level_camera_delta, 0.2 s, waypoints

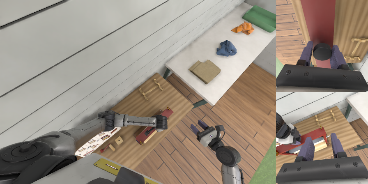R 343 610 28, -36 53 77, 91 0 42, 44. L 138 791 41, -1 100 -1, -43 1 90, 45. Base. Camera 1102, 0 93 36, 100 0 0

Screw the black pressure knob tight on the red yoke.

L498500502 B500500500
